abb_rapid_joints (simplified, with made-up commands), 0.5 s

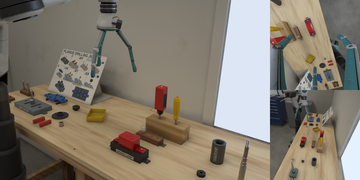R joints 106 50 -90 120 105 -96 -104, 497 -184 333, 0 0 -100, -99 11 0, 175, tips 0 -96 200, 83 48 200, -83 48 200. Torso joints 476. Base. Camera 478 -1118 567, 12 94 -32, 99 -12 2
MoveAbsJ [106.0,50.3,-89.5,119.5,104.8,-96.1,-103.8], v10, fine, tool0;
g_MoveTo 174.9;
Set_thumb [0.0,-96.2,199.6];
Set_index [83.3,48.0,199.6];
Set_middle [-83.3,48.0,199.6];
Set_torso [476.4];
Set_base [0.0,0.0,0.0];

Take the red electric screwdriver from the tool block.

MoveAbsJ [104.8,46.6,-89.4,117.2,104.1,-95.6,-106.7], v30, fine, tool0;
g_MoveTo 161.4;
Set_thumb [0.0,-85.3,199.6];
Set_index [74.0,42.3,199.6];
Set_middle [-74.0,42.3,199.6];
